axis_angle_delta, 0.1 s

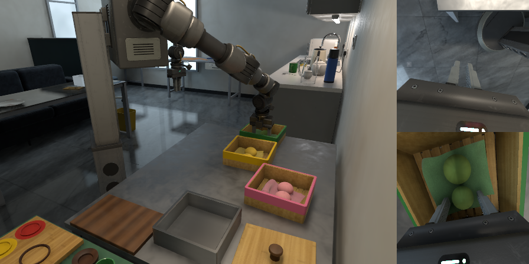R 624 -113 34, 15 12 -98, 59 -81 0, 64. L 329 330 221, -1 0 -100, -90 -44 1, 16. Base. Camera -142 -1082 548, 36 85 -38, 92 -40 -1

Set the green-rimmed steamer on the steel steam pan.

right position: 0.0 0.0 0.6; rotation: 0.16 -0.72 -0.67 0.1
left position: 0.0 0.0 0.0
base: 0.0 0.0 0.0
